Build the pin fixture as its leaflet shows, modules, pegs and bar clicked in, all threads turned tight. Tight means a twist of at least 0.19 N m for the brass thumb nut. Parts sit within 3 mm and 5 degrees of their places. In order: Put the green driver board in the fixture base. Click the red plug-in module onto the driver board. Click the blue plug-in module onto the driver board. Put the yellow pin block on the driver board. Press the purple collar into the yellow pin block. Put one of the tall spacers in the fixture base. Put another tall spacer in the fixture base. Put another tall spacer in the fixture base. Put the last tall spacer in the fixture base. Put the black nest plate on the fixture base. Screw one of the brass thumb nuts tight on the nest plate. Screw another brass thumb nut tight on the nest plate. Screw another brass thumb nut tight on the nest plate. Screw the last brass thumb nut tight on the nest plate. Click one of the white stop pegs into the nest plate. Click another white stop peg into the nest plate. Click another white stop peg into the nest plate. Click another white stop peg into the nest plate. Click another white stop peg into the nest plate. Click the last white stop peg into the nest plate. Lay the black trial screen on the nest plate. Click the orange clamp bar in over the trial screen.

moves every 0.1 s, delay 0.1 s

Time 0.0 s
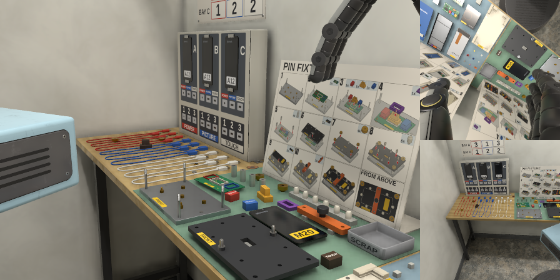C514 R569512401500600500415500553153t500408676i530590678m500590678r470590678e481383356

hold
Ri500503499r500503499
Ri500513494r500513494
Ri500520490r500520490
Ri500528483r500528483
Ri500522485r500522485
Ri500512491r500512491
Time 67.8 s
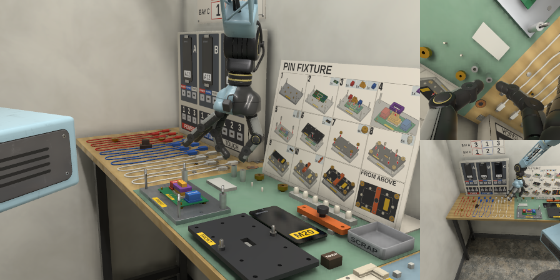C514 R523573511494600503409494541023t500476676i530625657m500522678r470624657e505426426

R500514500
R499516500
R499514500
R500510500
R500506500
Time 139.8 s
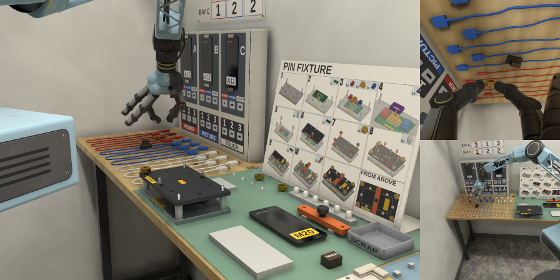C514 R468565593490593536405501469017t500478676i530620661m500518678r470624658e483457461

B531500516
B542501522
R499502502 B545501525
B538501520
R501499499 B524500512
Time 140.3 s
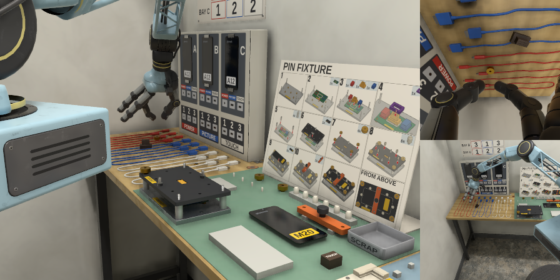C514 R461565610488593535407501463017t500478676i530625657m500519678r470625657e484457479

hold
hold
hold
hold
hold
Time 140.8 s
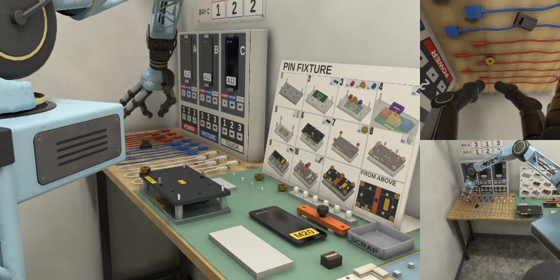C514 R458564616487593535408502462017t500478676i530625657m500519678r470625657e484457486

hold
R500499500
hold
hold
R500504500497500499500t500497500m500503500
R501509500494500498500t500494500m500507500
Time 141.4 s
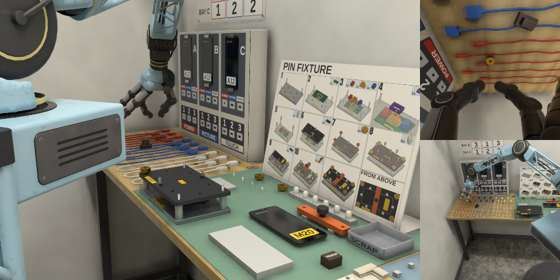C514 R459564616487593535408502462017t500478676i530625657m500519678r470625657e484457486

R501515500491500497500t500493500m500507500
R501518500489500496500t500495500
R500519501488500495500
R500519501488500495500
R500515500490500496500
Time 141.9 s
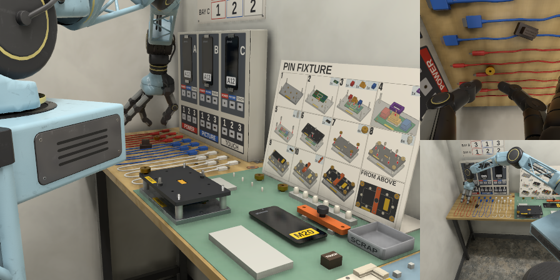C514 R459572615492598519408500461031t500472676i530625657m500526678r470625657e475469493

R500510499493500497500
R500504499
hold
R501500500500500499500
hold
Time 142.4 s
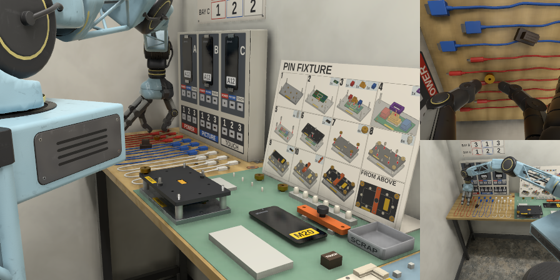C514 R459577615496600508408499461032t500472676i530625657m500526678r470625657e467480497

R500501500
R500506500
R500513501
R499516501
R499514500
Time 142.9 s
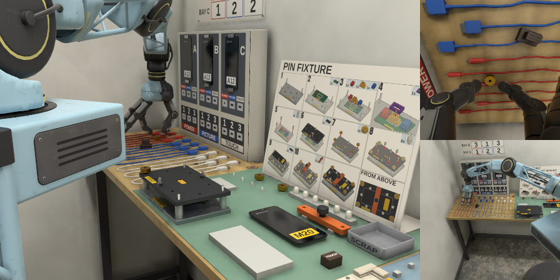C514 R459580615497600508408500461032t500471676i530625657m500526678r470625657e466482497

R500509500
R501505500
hold
R500501499
hold
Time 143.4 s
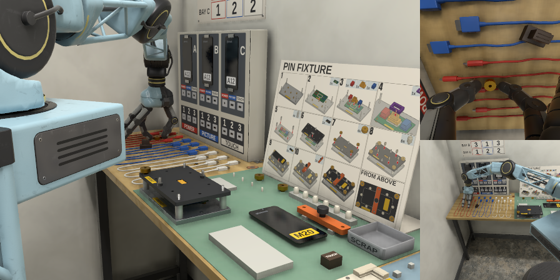C514 R459584615497600508408500461031t500472676i530625657m500526678r470625657e465485498

hold
Rt500503500m500497500
Rt500505500m500495500
hold
Rt500505500m500495500
Rt500501499i500499500m500498499
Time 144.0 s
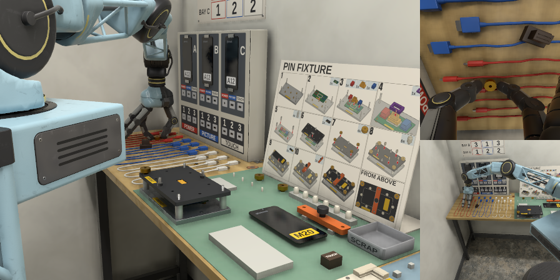C514 R459584615497600508408500461025t500475676i530625657m500523678r470625657e465485498

Rt500504499i500497503m500494498r500497503
Rt500506498i500493506m500490496r500493506
Rt500508498i500493506m500489497r500493506
R500499500i500492506m500490497r500492506
R500497500i500492506r500492506
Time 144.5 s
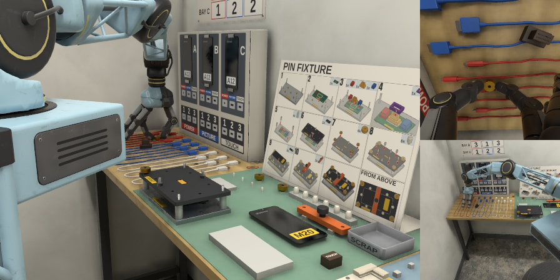C514 R459584615497600508408500461020t500476676i530619662m500519677r470619662e465485498

R500493500t500508498i500492506m500490497r500492506
R500488500i500492505r500492505
R500481499t500507498i500492505r500492505
R501474498500502500500i500492505m500489496r500492505
R503470491500504500500i500492505r500492505
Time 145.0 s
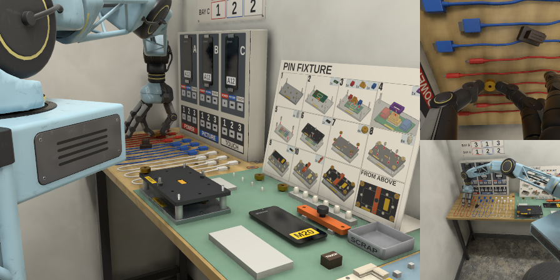C514 R459580615497600508408500461020t500477676i530608669m500520678r470609669e466481497

R507471480500505500500
R510474471500506500500
R512481464500507500500
R513489457499508501500e528453474
R515495452499509501500e528457472
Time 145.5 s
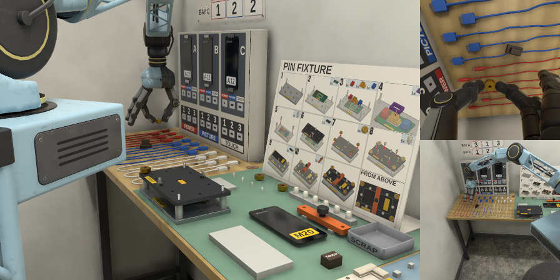C514 R463566604498600510404501470020t500477676i530600675m500520678r470600675e476457489

R517497449499509501500
R517499447499509500500
R518499446499509500500
R517499447499509501500
R518500447499509501500
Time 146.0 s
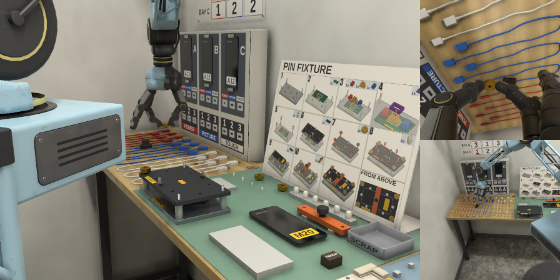C514 R472564576500599510401501487020t500477676i530600675m500520678r470600675e487434473

R518500447498509500500
R517500447498509500500
R517500447499509501500
R517500447499509501500
R517499447499509500500
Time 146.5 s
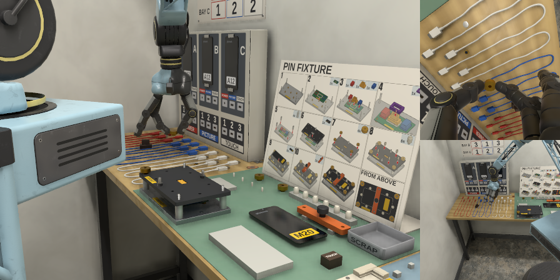C514 R481565547501600510400500504020t500477676i530600675m500520678r470600675e491416457

R517500447499509500500
R515500454499508500500
R512500467499505500500
R506500481499503500500
hold
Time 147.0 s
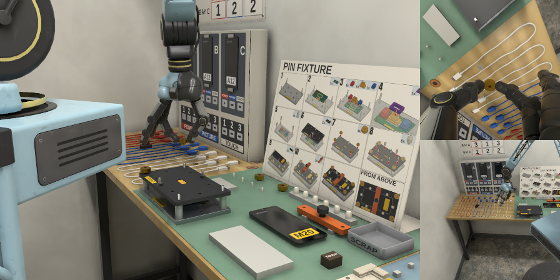C514 R489564522502600509402500519020t500477676i530600675m500520678r470600675e490405444

hold
R500500500
hold
B496500498
B483500491
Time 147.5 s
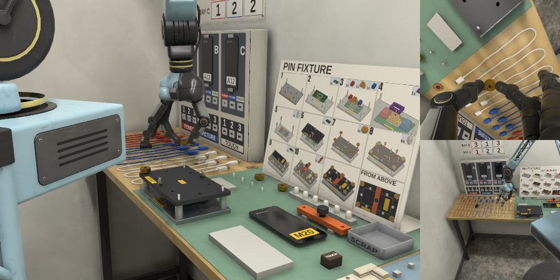C514 R489564520502600509402500520020t500477676i530600675m500520678r470600675e490404443

B468501482
B457501473
R502499499 B456501473
B463501478
R500500501 B478501485
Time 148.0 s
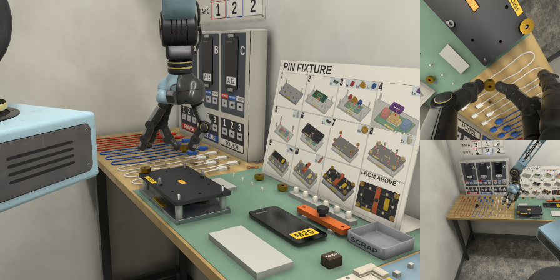C514 R490564502503600508403500526020t500477676i530600675m500520678r470600675e487404425

hold
R500501502
hold
hold
hold
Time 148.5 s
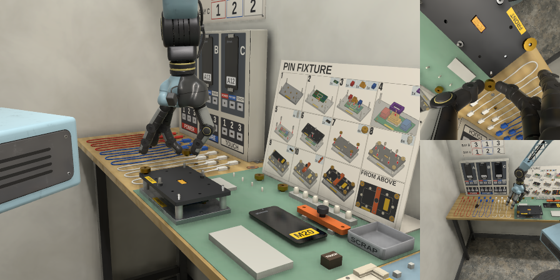C514 R492564495503600508404500528020t500477676i530600675m500520678r470600675e487404418

hold
hold
hold
hold
R499505495 B500500500
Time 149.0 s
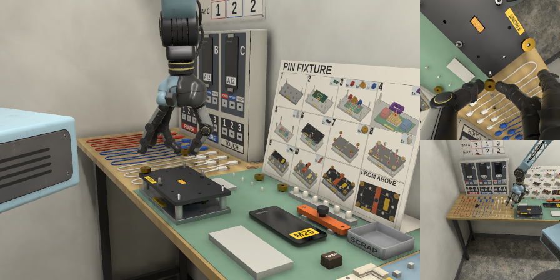C514 R492564496503600508404500528020t500477676i530600675m500520678r470600675e486404418

R497510490
R498509492
R500506498
R500504500
R500504500
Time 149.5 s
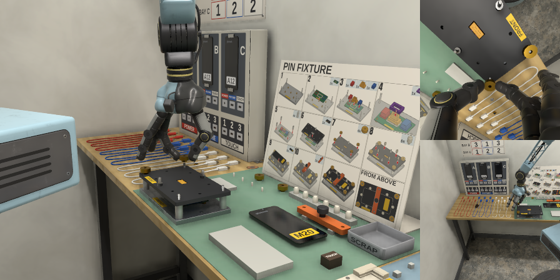C514 R491568493503600508404500528020t500477676i530600675m500520678r470600675e486405420

R500504500
R500504500
R500503500
R500502500
R500502500
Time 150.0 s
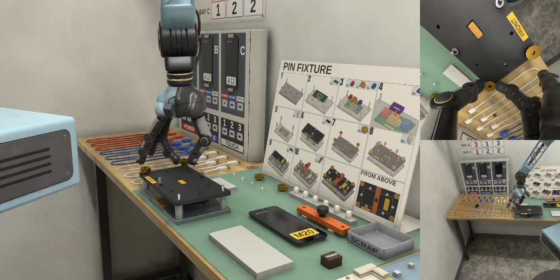C514 R491570493503600508404500528020t500477676i530600675m500520678r470600675e486406421

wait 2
Rt500503499m500495499
R500501500t500501500m500499500
Rt500499500m500501500
R500501500499500501500
R497501502497500507500t500499500m500501500e519510496
R494500502495500512500t500499500e529516493
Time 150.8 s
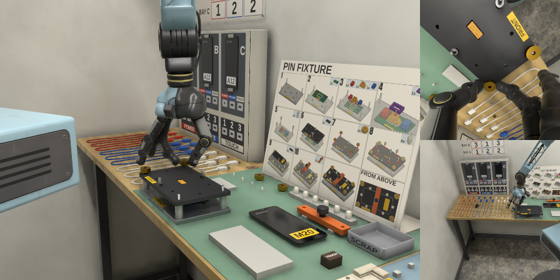C514 R490571493501600507404499528023t500475676i530600675m500521678r470600675e487407421

R490500494496502510500m500501500e518508493
R488500485498505505500e503497493
R502500482500507502500t500504499
R521500487500507501500
R522500502500507501500i500511493r500511493
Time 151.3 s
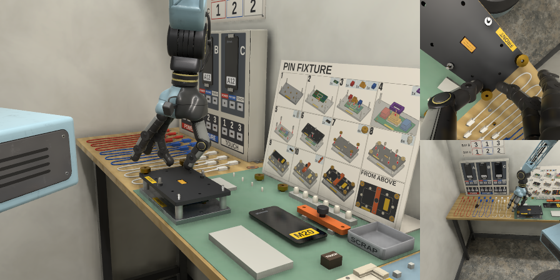C514 R488571489491599504407490534025t500474676i530600675m500522678r470600675e494409417

R511500517500507500500t500500499i500518488m500501500r500518488
R510500524500507499500t500499500i500518488r500518488
R514500525500507499500t500499500
R500500520500508500500m500490498
R481499515501508500500m500490497
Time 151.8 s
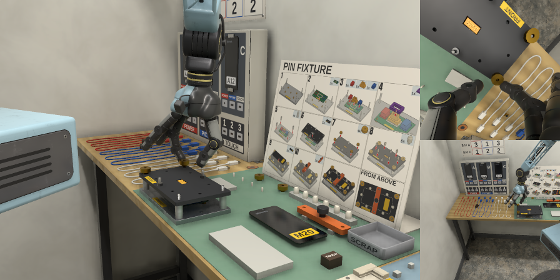C514 R497571496491599504412490547029t500475675i530619662m500527679r470619662e496412419

R477499501500507499500i500502498m500497499r500502498
R486500485499507498500i500504497r500503497
R485500478499507499500t500502500m500502501r500504497
R482500480500507499500
R498500481499507499500t500506499
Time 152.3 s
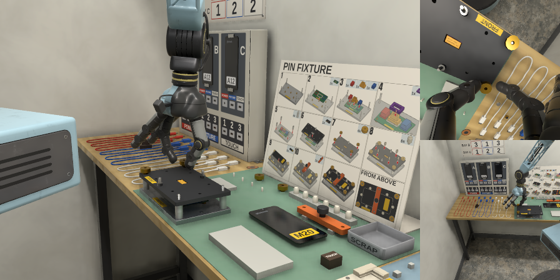C514 R487571493493600505420491559029t500471677i530622659m500522678r470623659e488408422

R517501481499507499500
R522500496499507499500t500502500i500501499
R515500513499507499500t500499500r500501499
R516500520499507499500t500499500
R521500519499507499500i500501499m500494498
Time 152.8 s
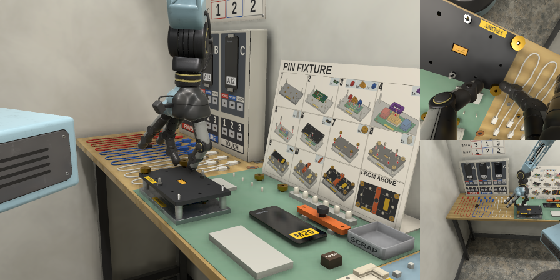C514 R492571491495600505427493568032t500475676i530623658m500530680r470624658e486407421

R506500518499504499500m500490498
R485500521499502498500m500490497
R477500508499500498500m500497499
R482500490m500501500
R481500481499500499500
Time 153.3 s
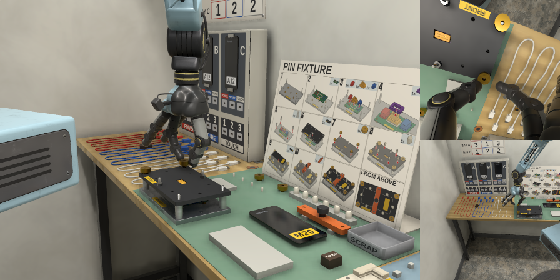C514 R492571498497600503431496572025t500473676i530624657m500521677r470624657e483409427

R479501483t500504499
R494501482499500499500t500505499
R516500478499500499500t500505499
R522500492t500502500
R517500512499500499500t500500499
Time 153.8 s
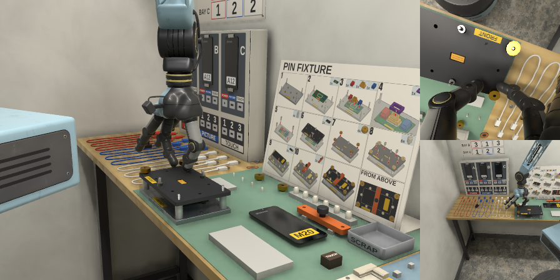C514 R490571487500600501431499572025t500475676i530624657m500523678r470624657e479405425

R519500520499500499500t500499500m500499500
R522500518m500494499
R507500518m500491498
R486500520m500491498
R477500508m500497499
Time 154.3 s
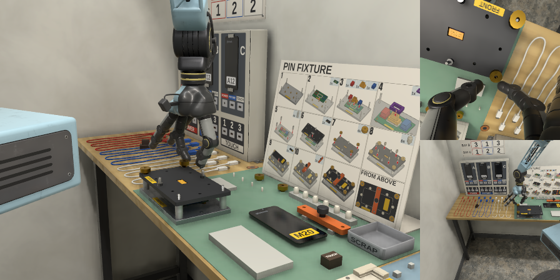C514 R495571497500600500431500572026t500475676i530624657m500523678r470624657e483409427

R481500489m500501500
R481500481
R479500484t500504499
R495500481t500505499
R515499478t500505499
